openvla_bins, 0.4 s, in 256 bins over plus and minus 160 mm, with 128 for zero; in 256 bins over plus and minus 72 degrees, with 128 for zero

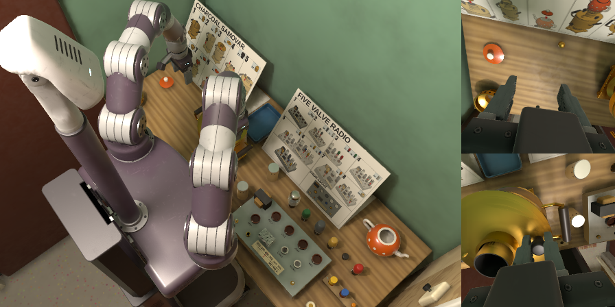R 11 -64 1441, 1 47 88, 59 71 -39, 20. L -180 -299 1632, 2 46 89, 62 69 -37, 66. Base. Camera 1483, -2 -47 -88

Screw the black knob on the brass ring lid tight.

128 128 128 129 168 202 1 128 128 128 128 128 128 180 128 128 128
